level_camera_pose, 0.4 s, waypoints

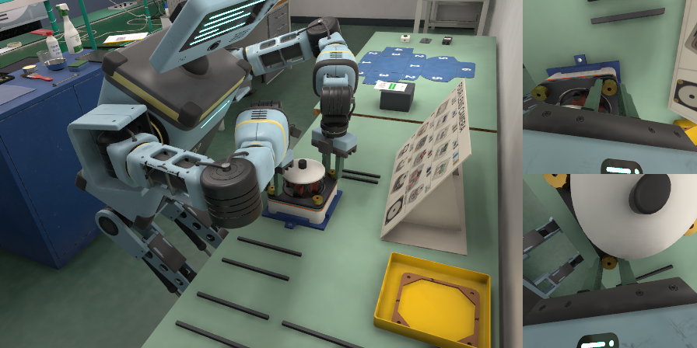R -16 617 875, 1 100 1, 77 0 -64, 28. L 149 617 934, -1 100 0, 71 1 -70, 28. Base. Camera 700, -4 55 84, 100 7 0
R496654469501600501577500436028 L537654484499600500571501430028 B500500500

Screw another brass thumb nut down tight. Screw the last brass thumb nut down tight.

R496654469500600500578500438000 L537655484499600500574501432000
